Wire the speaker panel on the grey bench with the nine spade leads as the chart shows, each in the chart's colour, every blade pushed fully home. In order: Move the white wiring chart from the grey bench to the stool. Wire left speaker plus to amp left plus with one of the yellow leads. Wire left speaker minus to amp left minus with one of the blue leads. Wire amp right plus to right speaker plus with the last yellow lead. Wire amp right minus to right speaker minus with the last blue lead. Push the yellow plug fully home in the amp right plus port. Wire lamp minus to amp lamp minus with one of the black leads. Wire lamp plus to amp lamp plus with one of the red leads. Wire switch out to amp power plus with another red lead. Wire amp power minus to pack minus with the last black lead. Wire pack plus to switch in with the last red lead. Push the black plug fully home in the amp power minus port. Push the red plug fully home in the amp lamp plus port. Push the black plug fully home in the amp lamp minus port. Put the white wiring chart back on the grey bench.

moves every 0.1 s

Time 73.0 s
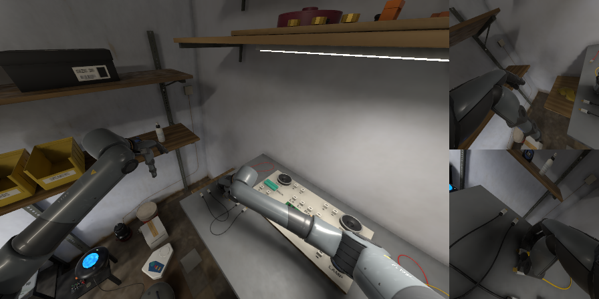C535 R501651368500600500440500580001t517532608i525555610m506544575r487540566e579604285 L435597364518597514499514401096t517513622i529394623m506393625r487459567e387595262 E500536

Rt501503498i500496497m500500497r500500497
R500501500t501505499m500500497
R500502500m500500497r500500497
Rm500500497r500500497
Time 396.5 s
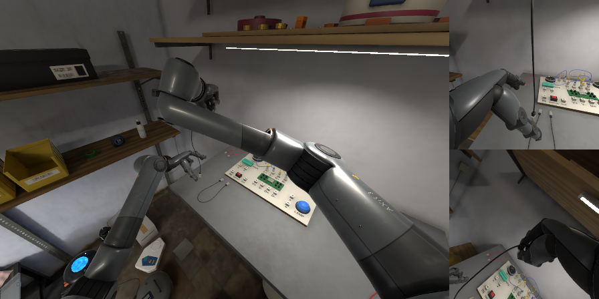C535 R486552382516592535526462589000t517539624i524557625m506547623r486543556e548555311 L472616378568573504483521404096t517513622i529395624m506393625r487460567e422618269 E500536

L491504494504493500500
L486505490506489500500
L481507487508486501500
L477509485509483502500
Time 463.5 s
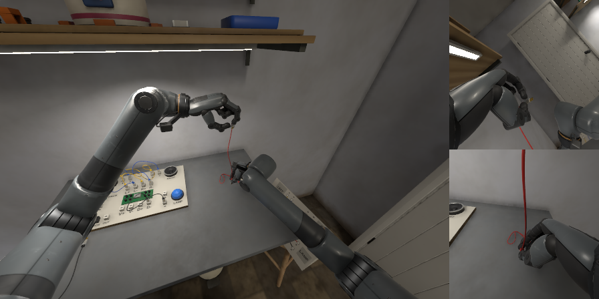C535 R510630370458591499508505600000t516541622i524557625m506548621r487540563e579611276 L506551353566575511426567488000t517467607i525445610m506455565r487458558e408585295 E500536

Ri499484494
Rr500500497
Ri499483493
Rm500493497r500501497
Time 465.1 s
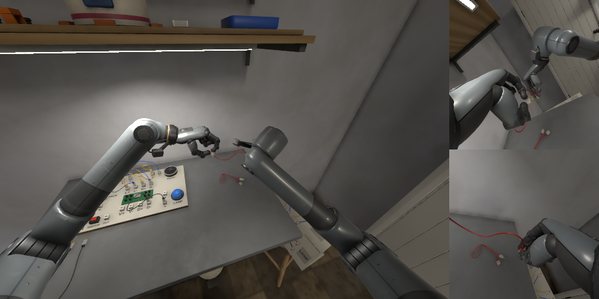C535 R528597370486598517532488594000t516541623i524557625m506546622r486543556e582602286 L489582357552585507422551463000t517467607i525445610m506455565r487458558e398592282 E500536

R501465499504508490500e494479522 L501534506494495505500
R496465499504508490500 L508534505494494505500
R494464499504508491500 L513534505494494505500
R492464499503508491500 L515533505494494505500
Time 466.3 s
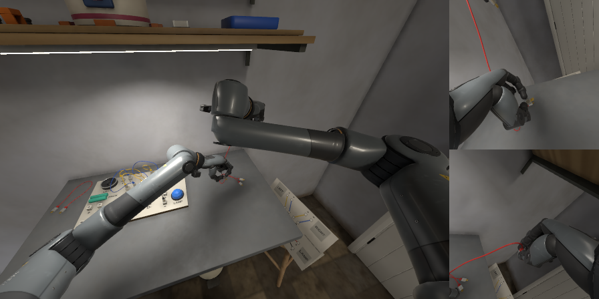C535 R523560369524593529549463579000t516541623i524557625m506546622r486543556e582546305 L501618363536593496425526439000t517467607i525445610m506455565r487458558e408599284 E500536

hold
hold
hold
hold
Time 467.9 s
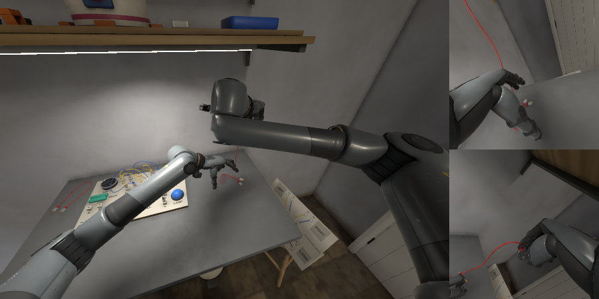C535 R523560369524593529549463579000t516541623i524556625m506546622r486543556e582546305 L501618363536593496425526439096t517512622i529394623m506393625r487460567e408599284 E500536

hold
hold
hold
hold
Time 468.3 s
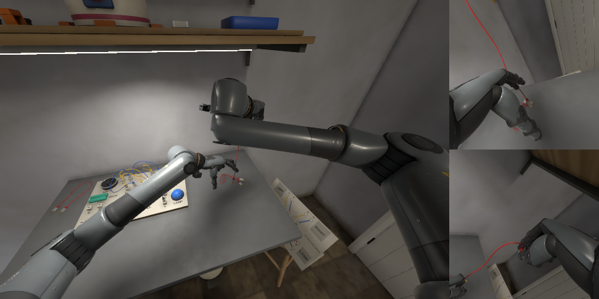C535 R523560369524593529549463579000t516541623i524556625m506546622r486543556e582546305 L501618363536593496425526439096t517513622i529394623m506393625r487460567e408599284 E500536

L499501499500497498500
L497503499500493496500
R500499499 L495506498501488494500
L493508497501484492500
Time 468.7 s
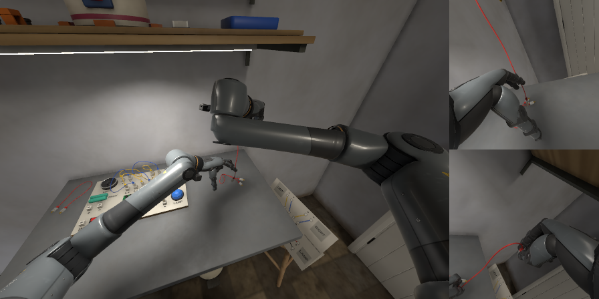C535 R523560369524593529549463579000t516541623i524556625m506546622r486543556e582546305 L500620363541591500433530432096t517513622i529394623m506393625r487460567e406602280 E500536

L491510495501479490500
L490512495502476488500
L490514495502475487500
L491514495502475487500
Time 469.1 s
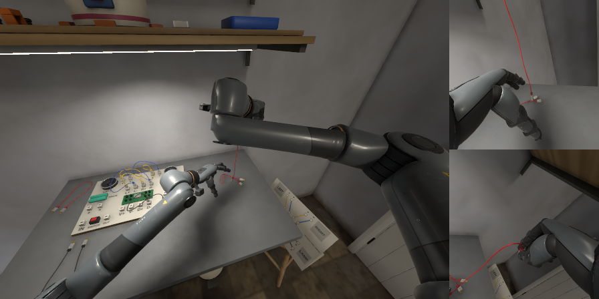C535 R523560369524593529549463579000t516541623i524556625m506546622r486543556e582546305 L496624362553583517465540415096t517513622i529394623m506393625r487460567e411616262 E500536

L491514495501475488500
L490514495501475488500
L492514495501477489500e551519455
L494512496501480491500e541511466
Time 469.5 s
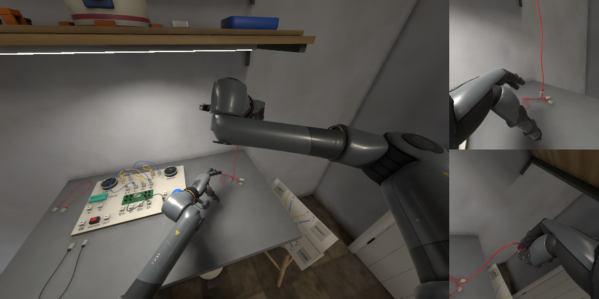C535 R523560369524593529549463579000t516541623i524556625m506546622r486543556e582546305 L492629361557572539505544410096t517513622i529394623m506393625r487460567e431628241 E500536

L496508498501486494500e529505478
L498505499501491496500e521502486
hold
L500502499
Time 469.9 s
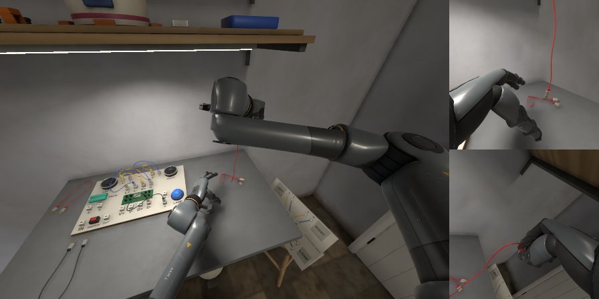C535 R523560369524593529549463579000t516541623i524556625m506546622r486543556e582546305 L491630360556568548521544413096t517513622i529394623m506393625r487460567e440629234 E500536

R500500500t506523490
L500500500
hold
hold
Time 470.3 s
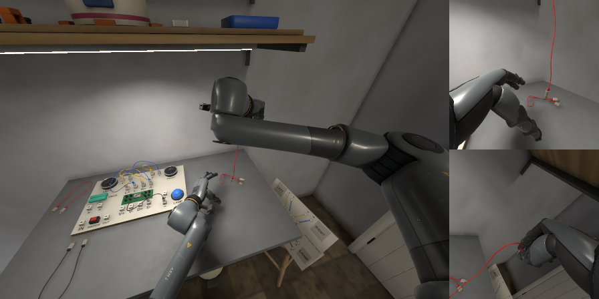C535 R523560369524593529549463579000t517540623i524556625m506546622r486543556e582546305 L491630360556568548521544413096t517513622i529394623m506393625r487460567e440629234 E500536

hold
hold
hold
hold
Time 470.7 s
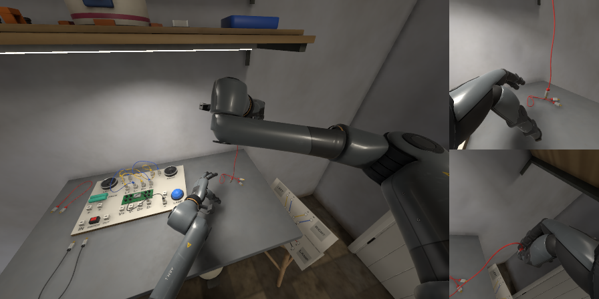C535 R523560369524593529549463579000t517540623i524556625m506546622r486543556e582546305 L491630360556568548521544413096t517513622i529394623m506393625r487460567e440629234 E500536

hold
hold
L501499501498498501500t500498501i499506502m500502500
L503498503495495502500t500493502i499513502m500508500e508500506
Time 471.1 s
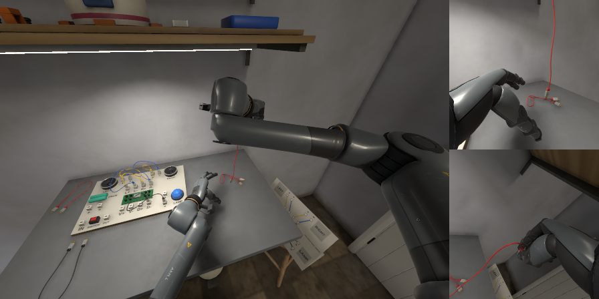C535 R523560369524593529549463579000t517540623i524556625m506546622r486543556e582546305 L491631360555568548521544413096t517513622i529394623m506393625r487460567e441629234 E500536

L505498505491491503500t500489501i499515501m500512500e508500515
L507497508488488505500t500489501i499511500m500512500e507499524
L508496511485485507500t500488500i499509499m500512500e509497536
L509495513482483508500t500489500i499511500m500512500e511493546
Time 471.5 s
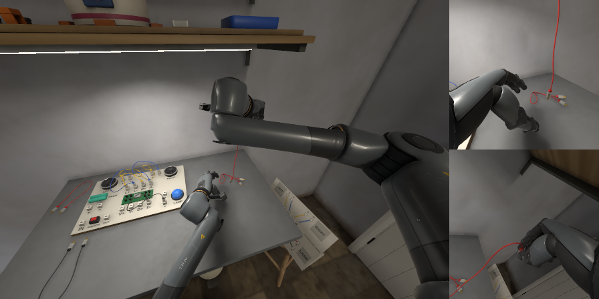C535 R523560369524593529549463579000t517540623i524556625m506546622r486543556e582546305 L493630364541580543535530411072t517499624i527412625m506408625r487460567e444629244 E500536

Ri498479490 L510495513481482508500t500488500i499511500m500512500e514488552
L511495513482482508500t500489500i499512500m500512500e515483554
L511496512483484507500t500490500i499511500m500512500e513480552
L513497510485487506500t500490500i499505500m500511500e512477547
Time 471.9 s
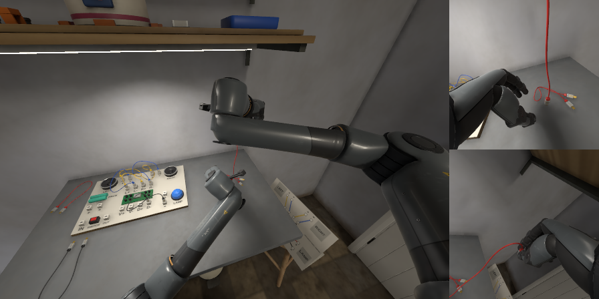C535 R523560369524593529549463579000t517540623i524556625m506545622r486543556e582546305 L497628369522593528555512417043t517485624i526427625m506424625r487460567e450622267 E500536

L515499508489490505500t500491500i500504500m500505500e511478538
L518500507493493503500t500500499i500503500e509481528
L519501505t500497499i500504499m500503499r500500498e505485521
L517502503t500497500i500501500m500502500r500500501e501489515
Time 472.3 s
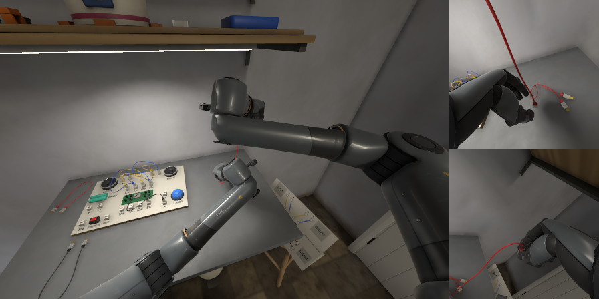C535 R523560369524593529549463579000t517540623i524556625m506545622r486543556e582546305 L503629371515597520563506423033t517479623i526431625m506429625r487460567e454614280 E500536

L512503502t500496500i500501500r500500499e499493510
L508502501500500500500t499500500i500498500r500500501e499495507
Lt499500500
hold
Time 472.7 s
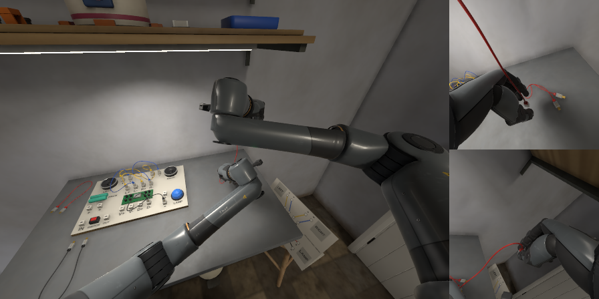C535 R523560369524593529549463579000t517540623i524556625m506545622r486543556e582546305 L508630372514597520563506423029t517477623i526431624m506431625r487460567e454611283 E500536

Lt500499500
hold
hold
L499500498
L498500496e493500502
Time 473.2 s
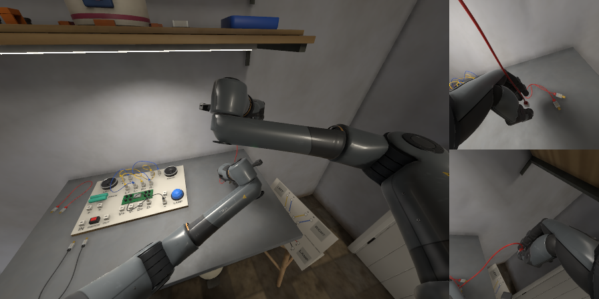C535 R523560369524593529549463579000t517540623i524556625m506545622r486543556e582546305 L508630372514597520563506423029t517476623i526430624m506431625r487460567e454612283 E500536

L498500497
hold
hold
hold
Lt500496500i500504500m500505500
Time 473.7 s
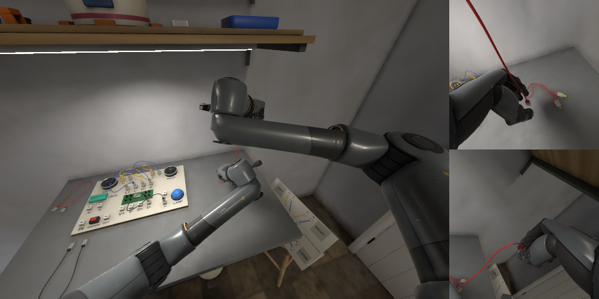C535 R523560369524593529549463579000t517540623i524556625m506545622r486543556e582546305 L507630371514597520563506423029t517476623i526430624m506431625r487460567e452611283 E500536

hold
Lt500496500i500504500m500505500
Lt500497500i500504500m500505500
Lt500497500i500504500m500505500
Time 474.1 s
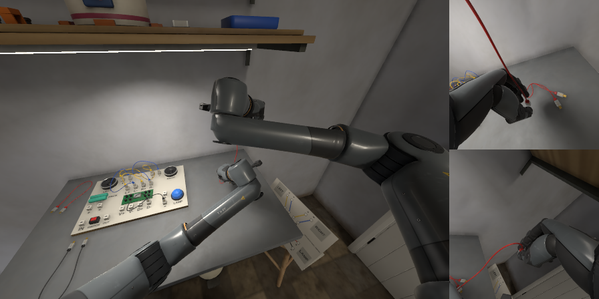C535 R523560369524593529549463579000t517540623i524556625m506545622r486543556e582546305 L507630371514597519563506423020t517472623i525435624m506436625r487460567e452611283 E500536

Lt500497500i500504500m500505500
Lt500496500i500504500m500505500
Lt500496500i500504500m500505500
Lt500496500i500504500m500506500
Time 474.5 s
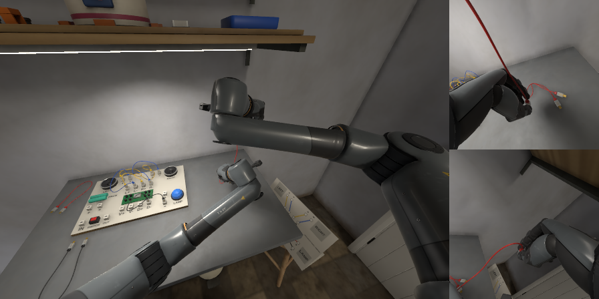C535 R523560369524593529549463579000t517540623i524556625m506545622r486543556e582546305 L507630371514597520563506423010t517468623i525440624m506443625r487460567e452611283 E500536

Lt500496500i500504500m500505500
Lt500496500i500505500
Rt505522491i498479490 Lt500496500i500505500
Lt500499500i500501500
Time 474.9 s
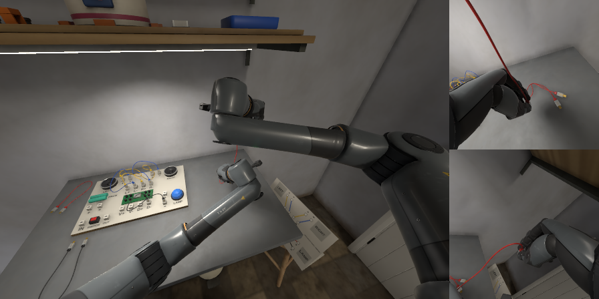C535 R523560369524593529549463579000t517540623i524556625m506545622r486543556e582546305 L507630371514597520563506423002t517464624i524444625m506448625r487460567e452611283 E500536

Lt501489496i500505497m500506497r500500498
Lt503479491i499510495m500510494r500500497
Rt506524490 Lt504474488i499514494m500512493
Lt504477489i499515494r500500497
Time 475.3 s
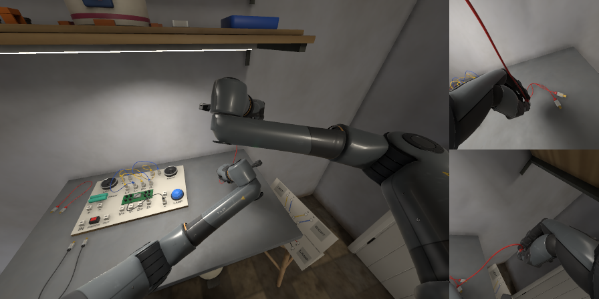C535 R523560369524593529549463579000t516539623i524555625m506545621r486543556e582546305 L507630371514597520563506423000t516460622i524444624m506453622r487460564e452611283 E500536

Lt504478490i499516493m500509495r500500497
Lr500500497
R500501499500500501500 L498498500500502500500i499517493r500500497
R501504498499501504500e505497498 L495495500502504501500t504478490m500509495r500500497e488500502
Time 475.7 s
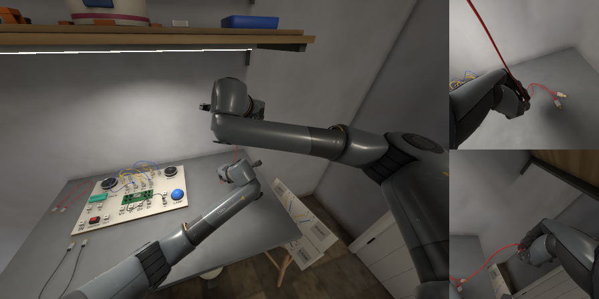C535 R523560369524593529549463579000t517540623i524555625m506545621r486543556e582546305 L507630371514597519562506422000t516459622i524444625m506454622r487460560e451612283 E500536

R502508497498502509500e510496495 L491491501504508502500e479500502
R502512495498502513500e515500493 L486486501505513503500r500499498
R503517493497503518500e522500489 L481481502506518503500
R505522491496503522500e525498485 L477477502508522504500
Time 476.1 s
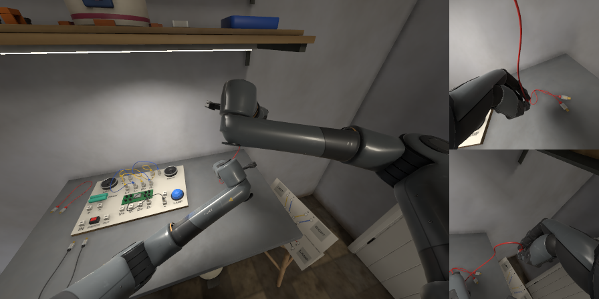C535 R523565367507597525557476578000t517540623i524555625m506545621r486543556e588545302 L501624372515596524547514413000t516459622i524444625m506454622r487459558e440612283 E500536

R503524490496504523500e526503484 L474475502509524505500t504477490r500499499
R498526489496503521500e521513487 L474475502509524505500
R489529488497502517500e512519493 L474474503509523504500
R480532488498502513500e503519500 L474475503509524504500
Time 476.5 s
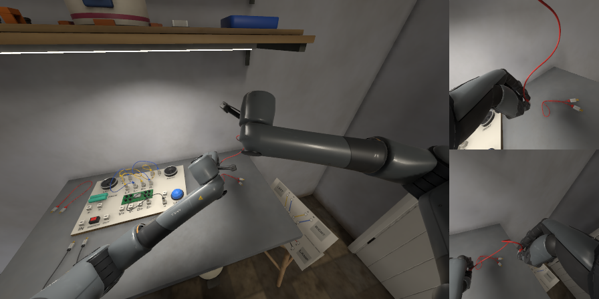C535 R521577362478595521565498576000t517540623i524555625m506545621r486543556e597549297 L490613373518594531512529405000t516460622i524444625m506454622r487458557e421610280 E500536

R474532488498502509500e493519505 L473475503510524504500
R472529488499501506500e487516509 L473475503510524504500
R476523490499500503500 L474474503509524504500
R484516493499500502500 L474474503509524504500
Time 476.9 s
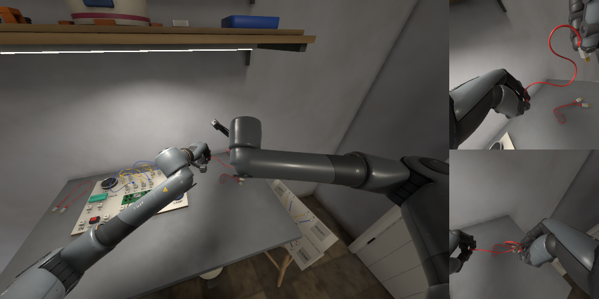C535 R511588358469593520566506575000t517540623i524555625m506545621r486543556e593556299 L481604374523590536480541411000t516459622i524444625m506454622r487458557e402602276 E500536

R492509497 L476476503509522504500
R497504498 L479478502508520504500
L483483502506515503500
L488488502504510501500
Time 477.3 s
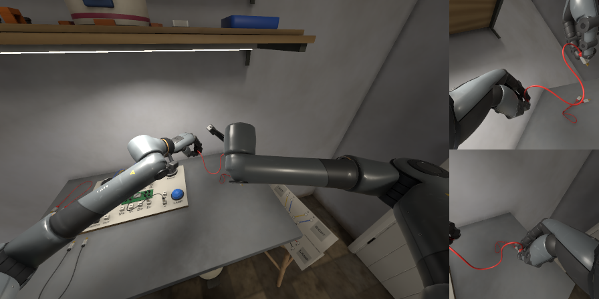C535 R507592357468593519566507575000t517540623i524555625m506545621r486543556e592558300 L471593375529587539450549429000t516459622i524444625m506454622r487458557e389588273 E500536

L493493502502506500500t505477490i499518493r500499499
hold
hold
hold
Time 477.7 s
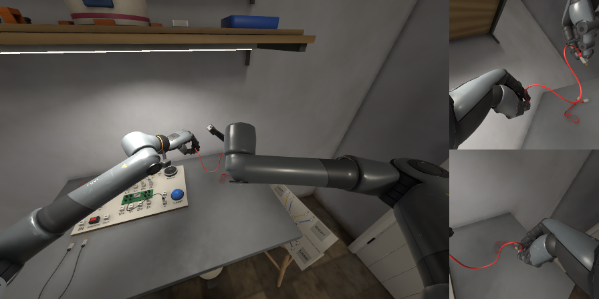C535 R507592357468593519566507575000t517540623i524555625m506545621r486543556e592558300 L469592376532586539446550433000t516460623i524444625m506455622r486457556e386585273 E500536

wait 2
B501500503
B504500514
B509500529
R497500501 L498501501 B513501545
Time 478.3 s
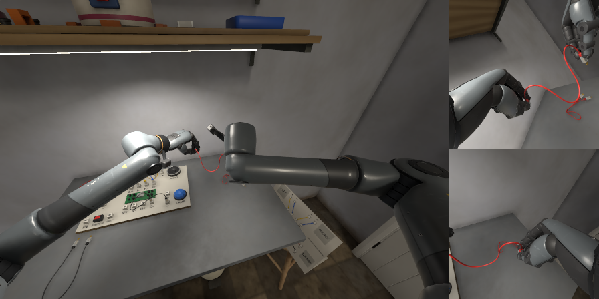C535 R507591357468593519566507575000t517540623i524555625m506545621r486543556e591558301 L469591376531586539446550433000t516460623i524444625m506455622r486457556e386585273 E500536

L496501501 B516501557
B519501565
R498500500 L498500499 B521501570
B522502574
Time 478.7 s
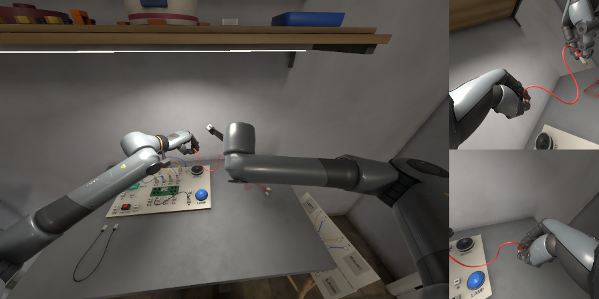C535 R507591357468593519566507575000t517540623i524555625m506545621r486543556e591558300 L469592376532586539446550432000t516460623i524444625m506455622r486457556e386584272 E500536

L500500500i498518492m500509495 B522502574
B520502568
B518501560
R500499499501500500500 B515501551
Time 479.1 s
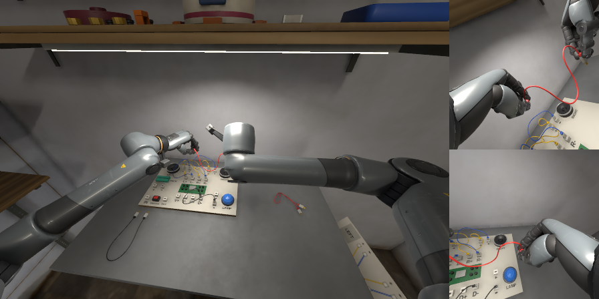C535 R507592357468593519566507575000t517540623i524555625m506545621r486543556e591558300 L468592376532586539446550432000t516460623i524444625m506455623r486457556e386584272 E500536

R502499498 L502498498 B512501539
B508501525
L502499499500500501500 B503500510
R502499499 L503500500
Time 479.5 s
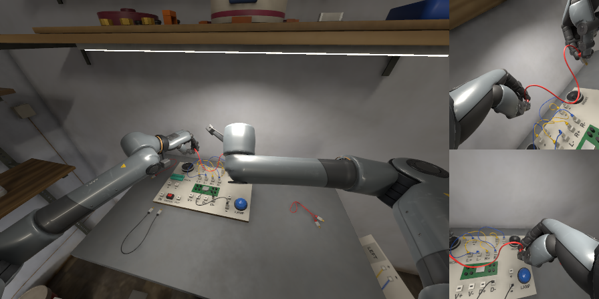C535 R507592357468593520566507575000t517540623i524555625m506545621r486543556e592558300 L469592376531587539446550432000t516460623i524444625m506455623r486457556e386584272 E500536

R503499499 L503499499
hold
hold
hold
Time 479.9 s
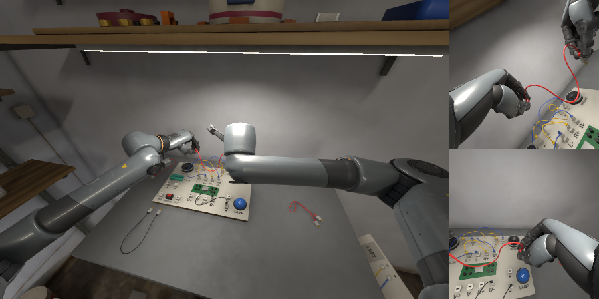C535 R507591357468593520566507575000t517540623i524555625m506545621r486543556e591558300 L469592376531587539446550432000t516460623i524444625m506455623r486457556e386584273 E500536

R499500500 Li498519491m500509494
hold
hold
hold
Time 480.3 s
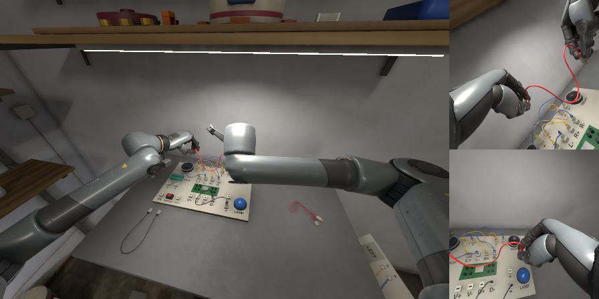C535 R507591357468593520566507575000t517540623i524555625m506545621r486543556e591558300 L469592376531587539446550432000t516460623i524445625m506455622r486457556e386584273 E500536

hold
R499507500 L499507500
R499516500 L498516500
R498529500 L497528500500499500500
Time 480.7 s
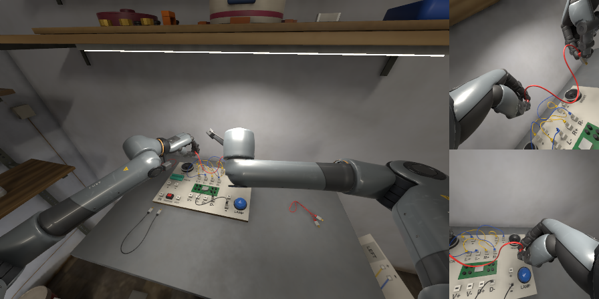C535 R507596357468593520566507575000t517540623i524555625m506545621r486543556e591559300 L468596376531587539446550432000t516460623i524445625m506455622r486457556e386586272 E500536

R498541501 L495537500
R497551501500499500500e497521498 L495543500
R497556501t505523491i498479490e498521497 L496543500500499500500
R497553501e496522497 L497536499
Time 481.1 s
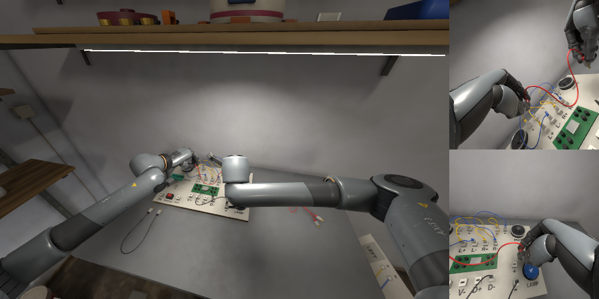C535 R506618357468593519566507575000t517539624i524555625m506545621r486543556e590568299 L467614376531587539447550431000t516460623i524445625m506455622r486457556e388593267 E500536

R498547500e495521497 L499528499
R499536500t505524490i498479490m500493496e496516497 L500518500
R500527500e497511498 L500511500
R500518499
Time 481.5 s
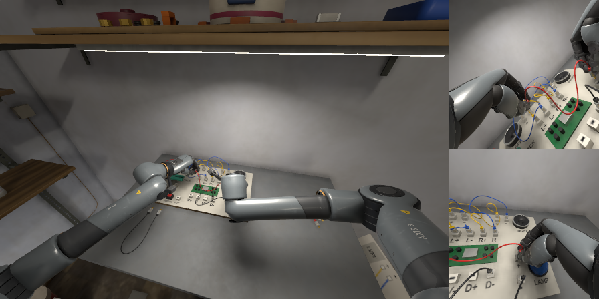C535 R505633357468593519566507575000t516539624i524555625m506545622r486543556e588575298 L466621376530587539447550431000t516460623i524445625m506455622r486457556e390596266 E500536

R500511499 L500501499
hold
R500501500
hold
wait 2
